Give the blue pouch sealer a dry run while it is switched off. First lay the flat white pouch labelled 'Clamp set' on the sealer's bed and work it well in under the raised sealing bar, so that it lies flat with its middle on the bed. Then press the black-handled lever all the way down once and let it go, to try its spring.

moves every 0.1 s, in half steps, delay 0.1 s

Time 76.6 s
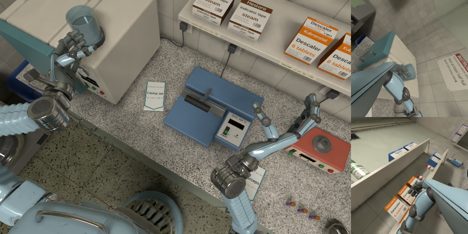C569 R567633308494487599598478503108t516523626i525655627m507655627r489656622l472656603e555707222 L432633357573487567557459429108t516477626i525345627m507345627r489344622l472344603e352634284

hold
Li499500500m500502500
Li497500500m499522502r499512503l500503502
Li494500500m498556492r499548501l502530515
Li493500500m500571471r501578477l507571508
Li495500500m502556455r501571452l509585471
Lr503538458l504555447
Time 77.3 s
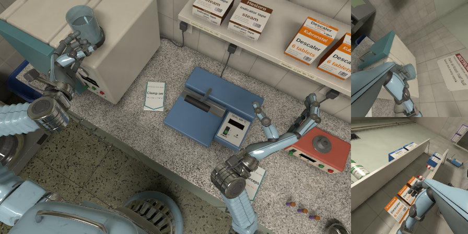C569 R567633308494487599598478503108t516523626i525655627m507655627r489656622l472656603e555707222 L432633357573487567557459429087t516477626i519345627m505403617r487398620l475383619e352634284

R500500500 Lr502511475l502518460
Lm500502495r501503491l500501482
Lm500501498r500501494l501501494
Ll501500496
Rm500499500 Lr500500499
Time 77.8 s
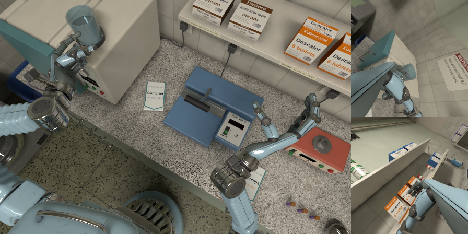C569 R567633308494487599598478503108t516523626i525655627m507655627r489656622l472656603e555707222 L432633357573487567557459429073t516477627i516345627m507431582r491437573l479439565e352634284

Ri497500500m499485502r500490503l500498502
Ri494500500m498448493r499458502l502475514
Ri493500500m500424467r500425481l506432510
Ri494500500m502440459r501426454l508414476
Ri497500500r502457451l505440447
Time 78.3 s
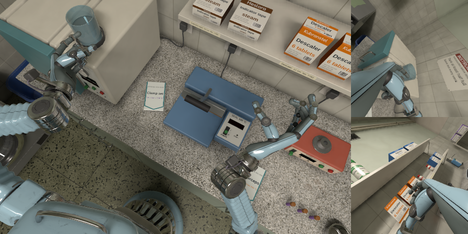C569 R567633308494487599598478503088t516523626i519655627m505598617r488606621l474621619e555707222 L432633357573487567557459429073t516477626i516345627m507431581r491437572l479439563e352634284

Rr501486471l502477456
Rt500499500m500497492r501497491l501498482
Rt500499499r501499497l501500497
Rt500500499l501500497
Rt500501500
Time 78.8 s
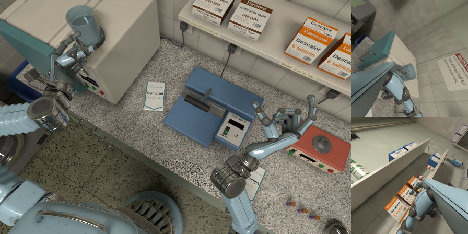C569 R567633308494487599598478503074t516522626i516655627m507570582r490563573l479560567e555707222 L432633357573487567557459429073t516477626i516345627m507431581r491437572l479439563e352634284

Rl501500497
R494512497501500499500 L503496503499502501500
R484536496505500494500 L506488508495506506500
R474560493510500490500 L507482510493510510500
R466582490514500485500 L507482510492514512500
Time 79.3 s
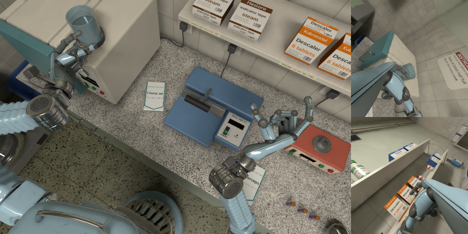C569 R566637308494485599597476502073t516523626i516655627m507569582r491563571l479560564e553711219 L433632358575490566557459429073t516477626i516345627m507431581r491437572l479439563e352634284

R458594486515498484500 L507486501492516512500
R457598485512496484500 L507494487493518513500
R457598482511496483500 L506498479496518513500
R457598479511494483500e443530423 L508500477496520513500
R461596480509488481500e474510425 L508508480495522514500
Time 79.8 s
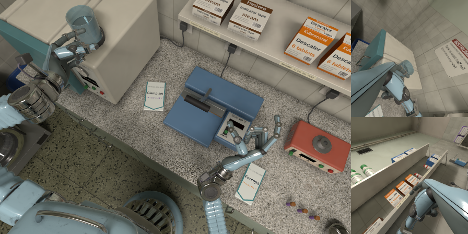C569 R554662304490475596592462500073t516523626i516655627m507569582r491563571l479560564e534727198 L435630356584503553550460423073t516477626i516345627m507431581r491437572l479439563e350637282

R467592480506482476500e514486429 L506516484493522513500
R474580484500476476500 L505522486495520512500
R480564489493472478500 L504522487496518510500
R481554494489472476500 L504524490498518509500
R481548496488472478500 L505528491498518509500
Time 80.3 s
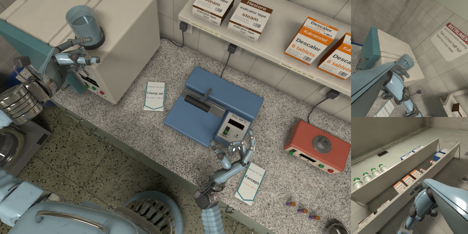C569 R544686299467477592581444515073t516523626i516655627m507569582r491563571l479560564e538724181 L437635351592516535539462416073t516477626i516345627m507431581r491437572l479439563e347644279

R480544501486472479500 L507530493498518509500
R478542504484472479500 L508530494496518507500
R476542505484474479500 L508532494497516506500
R475538507484474479500 L510532493499516507500
R472538510481474480500 L511534494499518507500
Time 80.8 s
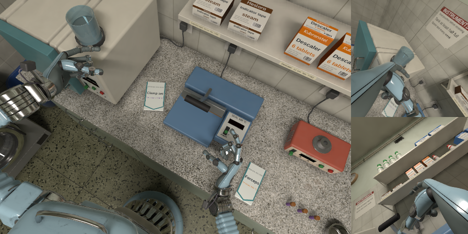C569 R536700299442499581561433543073t516523626i516655627m507569582r491563571l479560564e553711177 L440644348595524519527462412073t516477626i516345627m507431581r491437572l479439563e345649276

R472536512481474480500 L514534494497518506500e495504490
R471534514481474480500 L515536492497516506500
R468534517479474478500 L517536491500516506500
R465534517478476480500 L519536491500518506500
R463532520478478480500 L519538491499518507500
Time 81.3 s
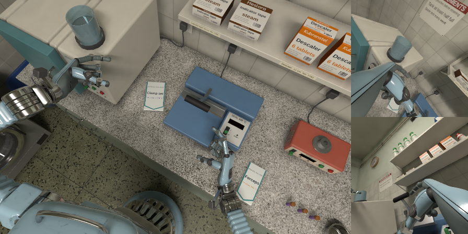C569 R527711302426525562533434567073t516523626i516655627m507569582r491563571l479560564e564700183 L444654345596529503514462409073t516477626i516345627m507431581r491437572l479439563e343651274

R460532523478478480500 L522538488499516507500
R457530523477478478500 L524538486499516504500
R453530524478480477500 L525540488499516507500
R447530525476482475500 L526544489500516508500
R440530526476486475500 L526550489500516508500e509476511
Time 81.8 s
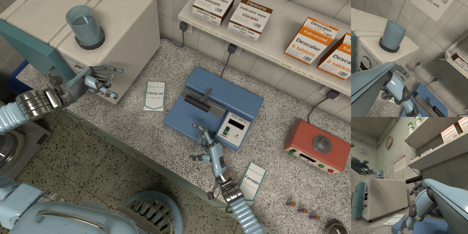C569 R515722307423551538505446584073t516523626i516655627m507569582r491563571l479560564e570692195 L450665342593535487502462408073t516477626i516345627m507431581r491437572l479439563e344651275

R429528530476492473500 L522558491500514508500
R425528534475496474500 L511568497503510508500
R426524535472498477500 L496580507505504510500
R428524537472500480500 L486592515506500511500
R431524540472504483500 L486598515508498512500
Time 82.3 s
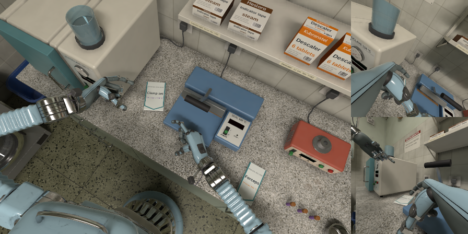C569 R497732315436575516488470595073t516523626i516655627m507569582r491563571l479560564e568694209 L454684340587543478495464407073t516477626i516345627m507431581r491437572l479439563e346646278

R439522536477506487500 L492590514506496511500e520492532
R452518532481508488500 L498572514505494510500
R463514528485508489500 L502558515505494510500e515534531
R464512530485508489500 L505558515503494511500e508576524
R464514554484514485500e480506533 L511574521502494515500e514604526
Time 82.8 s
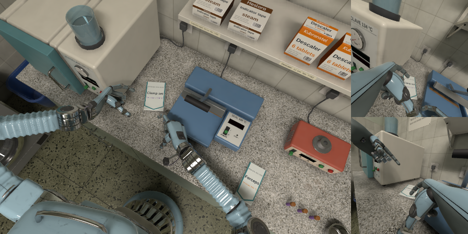C569 R482738324446584502491492599073t516523626i516655627m507569582r491563571l479560564e557703226 L452707345583553483501469405073t516477626i516345627m507431581r491437572l479439563e350649286

R470514576482520481500e431502589 L518588528501496520500
R491514587481524480500 L525590532501496520500
R516512583484526479500 L525584532501496520500
R533508574488526481500 L515570528501496520500
R539504564491522486500 L504556525499496518500
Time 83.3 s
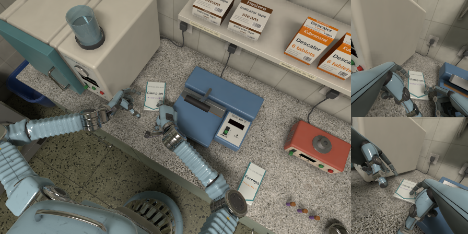C569 R478742343461592495510509599073t516523626i516655627m507569582r491563571l479560564e541702248 L457730353574566487509471405073t516477626i516345627m507431581r491437572l479439563e358677294

R535502551494518489500 L498542523499496516500
R527502539497514492500 L495528517499496510500
R516500521498508496500 L496514510500498506500
L499504501
hold
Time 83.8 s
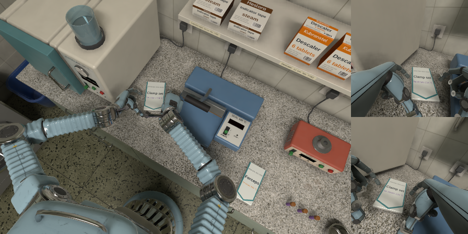C569 R486743356468595494525514596073t516523626i516655627m507569582r491563571l479560564e533697257 L457741359566575489515472405073t516477626i516345627m507431581r491437572l479439563e364684297

R501500499
hold
hold
R501502501 L500500500
R500506503499500499500 L500504503499498499500
R499508504 L502508504497498497500
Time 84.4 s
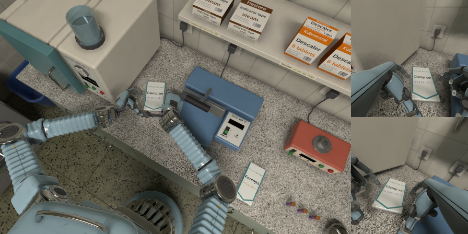C569 R486744356469595495526514596073t516523626i516655627m507569582r491563571l479560564e533697257 L457741358566575489515473405073t516477626i516345627m507431581r491437572l479439563e364684297

R500508506499500499500 L502510504497498497500
R502508504497500497500 L503510503497496497500
R500508500 L501508501496496499500
R500510500499500499500 L500508500
R500512500 L500510500
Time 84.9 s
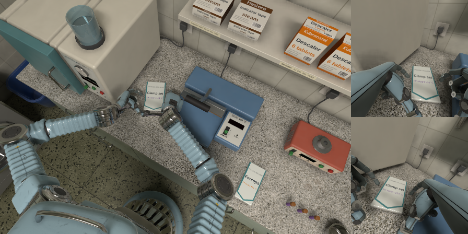C569 R486746357470595493526515595073t516523626i516655627m507569582r491563571l479560564e531697259 L457744360567573489518469407073t516477626i516345627m507431581r491437572l479439563e366686298

R499510499 L500510500
R501510499 L500510500
R501510499e501496501 L500512497
R500512500e501496501 L500512497
R500510500e497502500 L500510500
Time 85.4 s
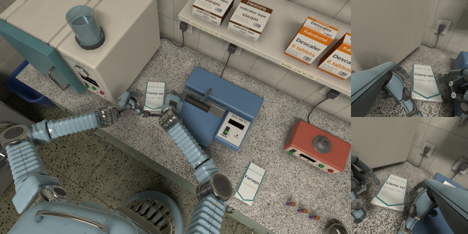C569 R486749357471595492526516595073t516523626i516655627m507569582r491563571l479560564e530697259 L457747360567573488518469407073t516477626i516345627m507431581r491437572l479439563e366688297

R500500500 L500500500
hold
Li499500500
R500500497
hold
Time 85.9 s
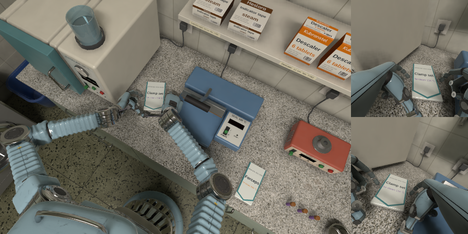C569 R486749357471595492526515595073t516523626i516655627m507569582r491563571l479560564e530697259 L457747360567573489518469407073t516477626i517345627m507431581r491437572l479439563e366688297

Rr499501501 Li499500500
hold
R496502499500496503500 L506500500498502496500
R487502499500490506500 L513500498495506493500
R482502499500492506500 L517500499497506494500
R476504500 L520500499
R482500499500498503500 L513500498500504500500
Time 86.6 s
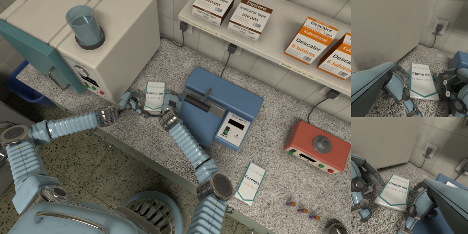C569 R484749357469595491521516596073t516523626i516655627m507569582r490564572l479560564e530697259 L460747359569570486514467406073t516477626i516344627m507431581r491437572l479439563e367688297

R489498498497496503500r500499500 L508502497501508501500i501501501
R493498499496494504500i503498502 L504504496504512504500
R494498497496492504500i504497502 L501506493507516507500i502503502
R494496492495490506500i504496502l501501499 L498506493508520512500i503503502
R494494486490488507500i504496502 L498504490506520517500i503504503
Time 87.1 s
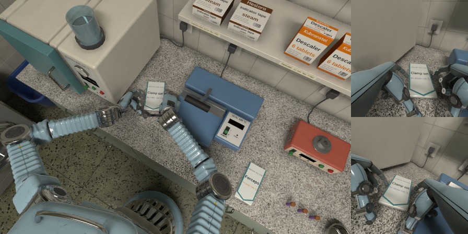C569 R483749356467594489519518596074t516523626i514658626m507569582r490563572l479560564e530697259 L460748359565574484509472404074t516477626i514342626m507431581r491437572l479439563e367687298

R492494488492492512500i504496502 L501500490505516515500
R493494493498498511500i504496502 L503496494503510511500i502505503
R493492496500502511500i504496502 L504492496502508507500i502505502
R494488497502502510500 L507488495499508504500i503505502
R494484497503502508500 L508484497500506503500
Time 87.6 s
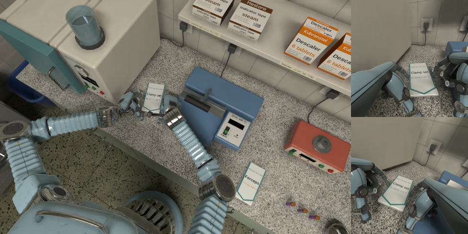C569 R482748354460590484516524596072t516523626i516654628m507569582r490563572l479561563e532697258 L458748358553583482502477403073t516477626i515344628m507431581r491437572l479439563e367684300

R493480496506504508500i503499501 L506478497500506503500
R491464483503504511500 L501462490500514506500i503503501
R490446466502502515500i503500501 L496446478502522507500
R496446445502500515500e547504464 L499446463502530504500
R508462426502498513500i502500500 L505458450500536497500i502501500
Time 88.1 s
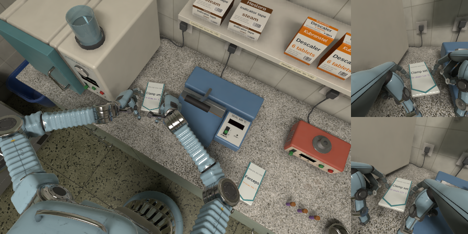C569 R481740350452587490519522596073t516523626i517654628m507569582r490563572l479561563e536698254 L457740356546586478495478403072t516477626i516347628m507431581r491437572l479439563e365675301

R524476416500498508500 L520474440497538494500
R539484411 L538484435497536494500i502500500
R555492412500498503500 L557490433497532494500
R565494418499500501500 L568494435497528494500i502500501
R571496424497504500500e556486419 L575496436498524493500
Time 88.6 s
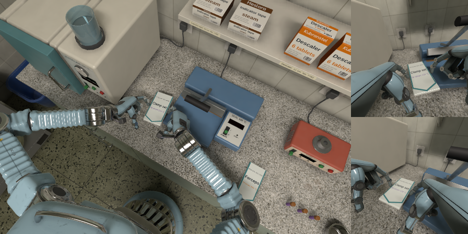C569 R490733328447584492520522595073t516523626i517654628m507569582r490563572l479561563e552702235 L463733340539585464466477409072t516477626i517346627m507431581r491437572l479439563e362667301

R575498431499504499500 L581496439498524493500i501500501
R573498439499504499500i501501500 L579498445497522494500
R567498448497506497500 L573498450497518494500
R554498460497504497500 L561498461497514494500
R538498470499502499500 L546498471497510494500
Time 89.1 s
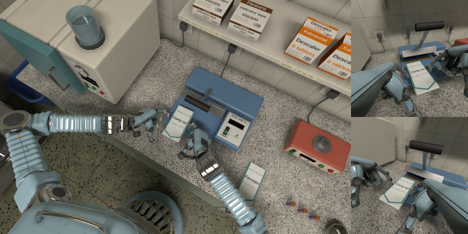C569 R511733310448585494527523593073t516523626i517655628m507569582r490563572l479561563e565698213 L483733324535582455449477417073t516477626i516345628m507431581r491437572l479439563e372678306

R521498484 L528498482498506496500i502501500
R505498494500498500500
hold
L501500499
hold
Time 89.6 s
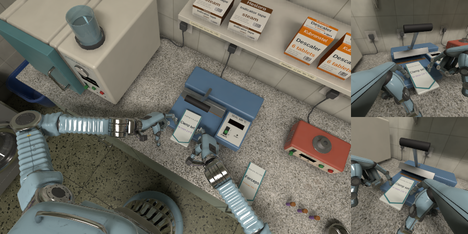C569 R517733306449586494530524593073t516523626i516655628m507569582r490563572l479561563e567695207 L489733320535581453445477420073t516477626i516345627m507431581r491437572l479439563e376682308

hold
R500506506 L506506503
R505516515 L512516514501502501500
R508522527501500499500 L518522528
R514524538i501501499 L524524539501500501500
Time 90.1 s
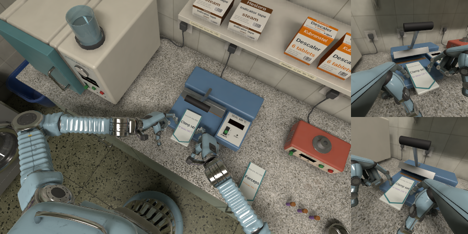C569 R518735307449586494529524593073t516523626i516655628m507569582r490563572l479561563e567696208 L490735322535581453445477420073t516477626i516345627m507431581r491437572l479439563e378683308

R516520545500500497500 L527520544501498501500
R519510547500502497500 L530514544501496501500
R517504546500502497500i502500500 L529506543503496500500
R513500542500500494500 L524502539
R510498534500500494500i502500501 L520500529501498499500
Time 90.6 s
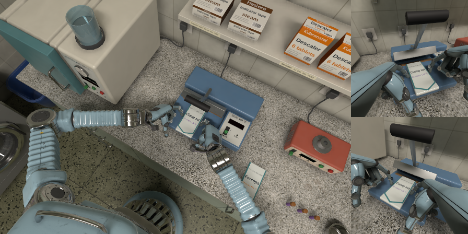C569 R523740319451587494532524592073t516523626i516656627m507569582r490563572l479561563e564697217 L497739334535582455448477418073t516477626i516345627m507431581r491437572l479439563e386686312

R507498525500500497500 L514498521501498499500
R502498515 L509498511
hold
R496500502500498500500
hold
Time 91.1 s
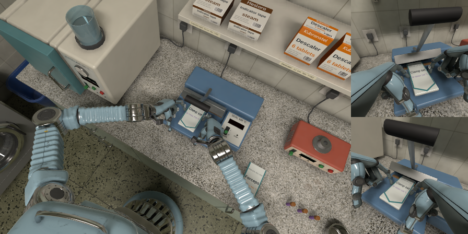C569 R525740325454588494534524591073t516523626i516655627m507569582r490563572l479561563e563696222 L500740339535583457449478417073t516477626i516345627m507431581r491437572l479439563e390687313

R497500500
R505500494e508492494 L494500503i501501501
R518500487 L483500512
R515492475 L473492505500500500500
R502482466 L471482487i499499500
R504478457i499500500 L481460488503498500500
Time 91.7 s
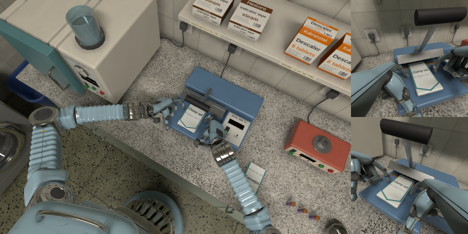C569 R528739322454588494533524591073t516523626i518656628m507569582r490563572l479561563e565695219 L497739341536583456449478417072t516477626i517346628m507431581r491437572l479439563e387685313

R515476451501498501500 L499432504506496497500
R519476447503496503500i499500500 L509410514508496494500
R515474446504496504500 L509398517508496494500
R511472444502496504500 L506394517510494495500
R508470445502496504500 L506394517511494494500
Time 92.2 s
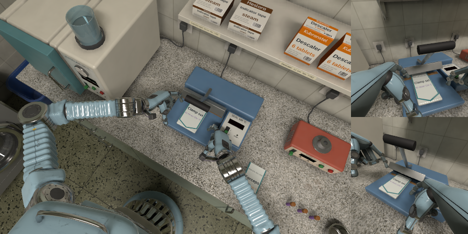C569 R531732308453588495531522593073t516523626i517656627m507569582r490563572l479561563e570690205 L496719342540584462451485414073t516477626i516344628m507431581r491437572l479439563e384677315

R508472447503496503500 L516396509510496493500
R507474452503496503500 L527400500508498491500
R505474453500496503500 L547416484508500491500
R504474455500496503500 L565434468505504491500
R504474455 L574456462504506493500
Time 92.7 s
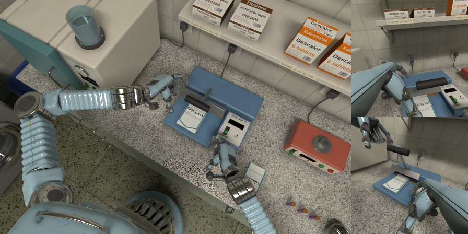C569 R533724294451587496527520594073t516523626i517656627m507569582r490563572l479561563e574681189 L503692343547583472454496411073t516477626i516344628m507431581r491437572l479439563e389668319

R504472455e505448453 L571476462503506494500
R501476463500498500500 L560488468
R498482473 L544492476500502497500
R498490485499498501500 L525494485500502497500
hold
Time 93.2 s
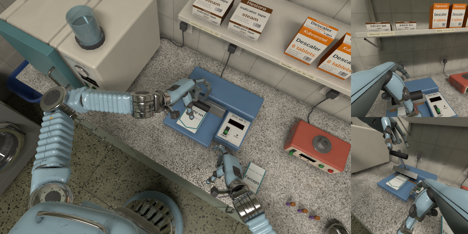C569 R533718283450587496526520595073t516523626i517656627m507569582r490563572l479561563e575669178 L521684334550582471450499413073t516477626i516344628m507431581r491437572l479439563e406669324

hold
L500500500
hold
L500504500
L499522499
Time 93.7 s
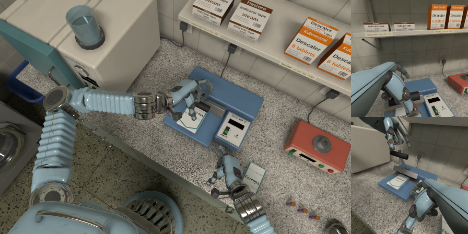C569 R533717282450586495525520595073t516523626i517656627m507569582r490563572l479561563e575668178 L522684333550582471450500414073t516477626i516344628m507431581r491437572l479439563e407669324

L498540496
L495544490
L492542485
R499498499 L486546476
L485558472
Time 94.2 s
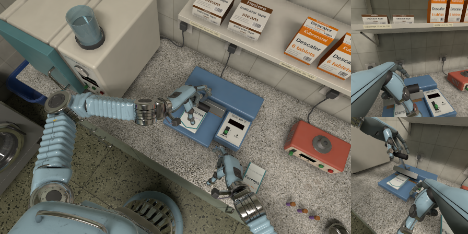C569 R533717282450586495525520595073t516523626i517656627m507569582r490563572l479561563e575668178 L521693331550582471450500414073t516477626i516344628m507431581r491437571l479439563e406675322

L486564474
L486568476l501501499
L489570479
L492566485
L495560490496500499500l501500500
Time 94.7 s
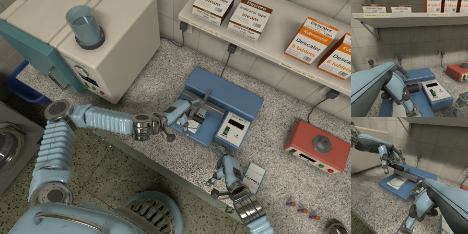C569 R533717282450586495525520595073t516523626i517656627m507569582r490563572l479561563e575668177 L517707324550582472450501414073t516477626i516344628m507431581r491438571l479440563e401684318

L495554493
L497546494r499498502
L500544497
L500534500l501499500
L501534501r500498503
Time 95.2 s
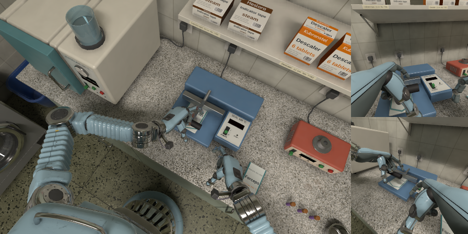C569 R533717282450586495525520595073t516523626i517656627m507569582r490563572l479561563e575668178 L516715322550582474450503413073t516477626i516344628m507431581r490438571l479440563e400690315

hold
hold
L503514506
L505494510l502500500
L508468515
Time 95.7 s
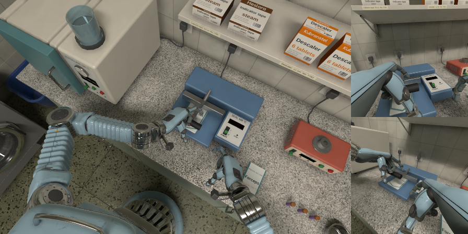C569 R533717282450586495525520595073t516523626i517656627m507569582r490563572l479561563e575668177 L516715322549583474450502413073t516477626i516344628m507431581r490437571l479439563e400690316

L509452519
L512448525r500499502
L514450526
L514454526
L514458526
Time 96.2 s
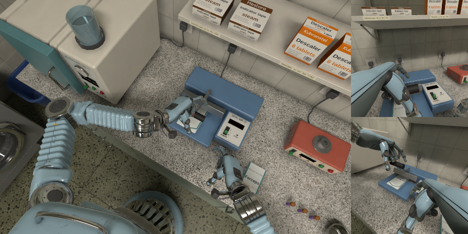C569 R533717282450586495525520595073t516523626i517656627m507569582r490563572l479561563e575668178 L519701327549582472450501414073t516477626i516344628m507431581r490436573l480439563e404680320

R500500500 L512466525r500501500l502501500
L509472522r500501499
L508476518
L505478513r500500498
L493458499l500499500
